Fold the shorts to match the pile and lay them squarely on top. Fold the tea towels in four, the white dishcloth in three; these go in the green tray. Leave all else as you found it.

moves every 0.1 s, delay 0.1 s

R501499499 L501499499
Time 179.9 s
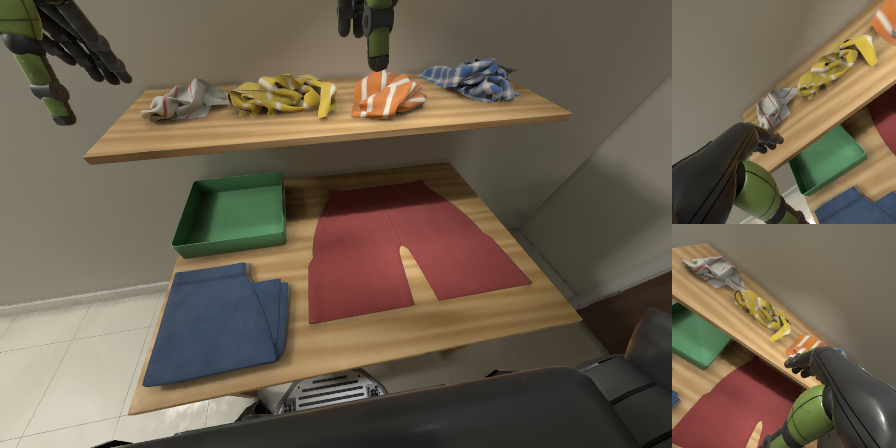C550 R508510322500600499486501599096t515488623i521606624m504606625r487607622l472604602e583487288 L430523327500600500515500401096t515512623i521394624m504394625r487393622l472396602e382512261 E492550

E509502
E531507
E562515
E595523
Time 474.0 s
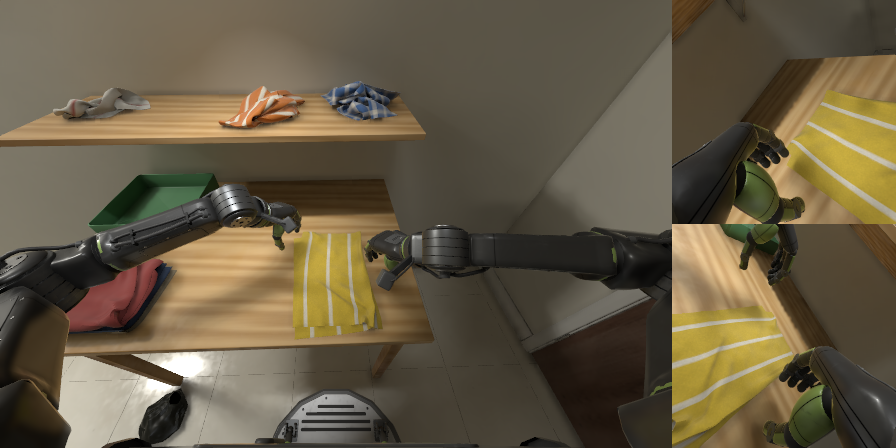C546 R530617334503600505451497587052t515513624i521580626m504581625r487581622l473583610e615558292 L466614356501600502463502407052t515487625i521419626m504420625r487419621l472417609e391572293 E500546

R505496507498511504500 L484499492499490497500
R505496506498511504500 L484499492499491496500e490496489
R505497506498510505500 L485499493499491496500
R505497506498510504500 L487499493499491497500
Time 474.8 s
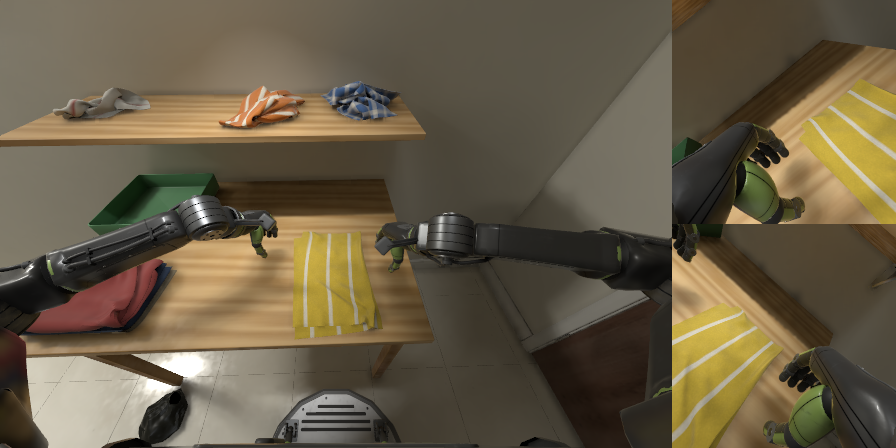C546 R535615339491600499480499598052t515513624i521580626m504581625r487581622l473583610e616559290 L454614351511599500490501400052t515487625i521419626m504420625r487419621l472417609e382570283 E500546

R506497505499509503500 L490499494499492498500
R505497504498508503500 L492499495499493497500
R502498502499505502500 L495499497
L498499498
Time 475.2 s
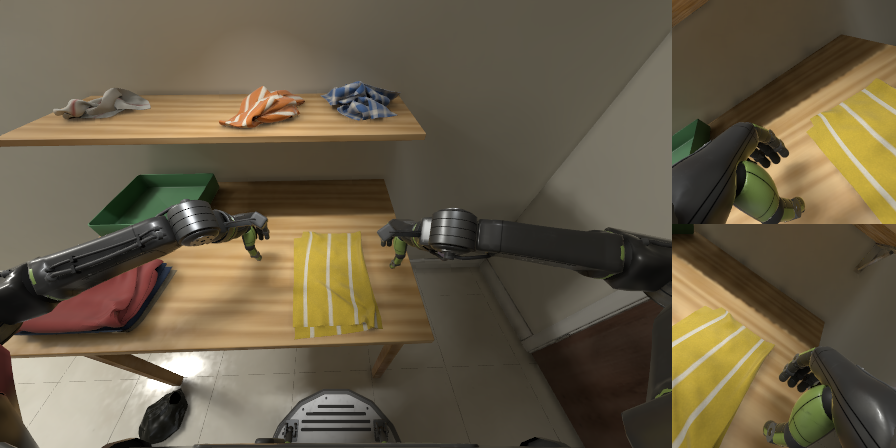C546 R536614341486599499491500600052t515513624i521580626m504581625r487581622l473583610e617559290 L451614349514599500500500400052t515487625i521419626m504420625r487419621l472417609e380570280 E500546

R500499499
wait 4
R501499499 L501500499
hold
hold
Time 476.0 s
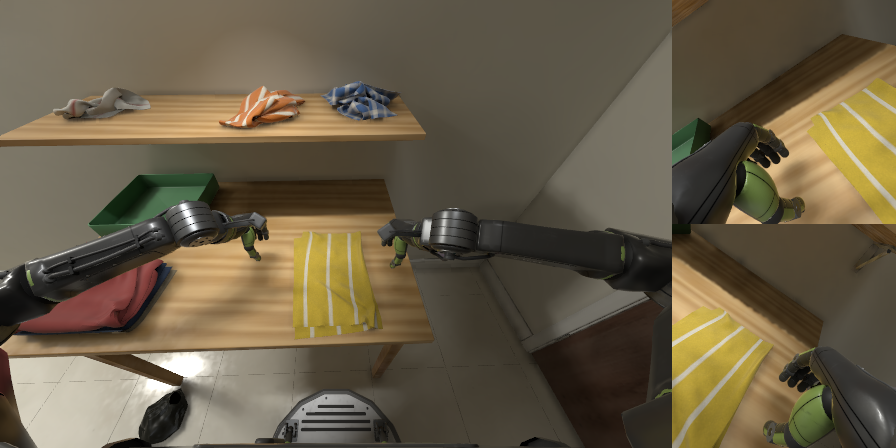C546 R537614341487599499491500600052t515513624i521580626m504581625r487581622l473583610e617559290 L451615349514599500500500400052t515487625i521419626m504420625r487419621l472417609e380570280 E500546

hold
R491500495499499499500e494497508 L503500505501501501500
R483501490498498499500 L506501512502502501500
R480502488498498498500 L507502514503503501500
R479502488498498498500 L508503514503503501500
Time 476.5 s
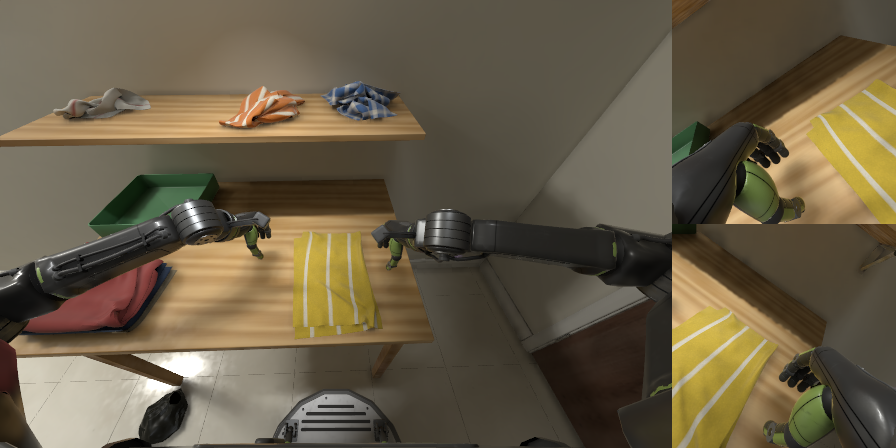C546 R533614339487599497490501599052t515513624i521580626m504581625r487581622l473583610e614559293 L452615352513599501498502400052t515487625i521419626m504420625r487419621l472417609e382571282 E500546

R478503488498498498500 L508504514503502501500
R478504487498498497500 L508505514503503501500
R477505486498497497500 L508506515503503502500
R476507486498497498500 L508507515504503502500
